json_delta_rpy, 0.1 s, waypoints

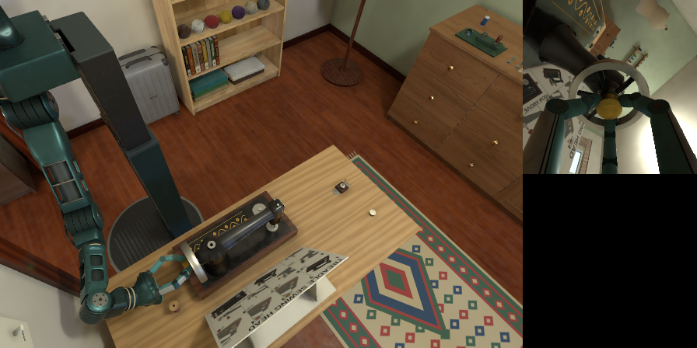R -32 500 201, -100 5 1, 0 -17 99, 30, tips 0 -24 151, 19 11 151, -21 12 151. Base. Camera -30 830 1113, -35 -42 -84, -79 61 3

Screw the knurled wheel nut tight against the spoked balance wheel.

{"arm": {"position": {"x": 1.9, "y": -1.5, "z": -1.5}, "rotation": {"roll": -24.3, "pitch": 0.8, "yaw": 0.3}, "grip": 0.11, "thumb": {"thumb_x": 0.0, "thumb_y": 24.9, "thumb_z": -13.2}, "index": {"index_x": -28.5, "index_y": -16.5, "index_z": -19.5}, "middle": {"middle_x": 30.5, "middle_y": -18.0, "middle_z": -20.4}}}
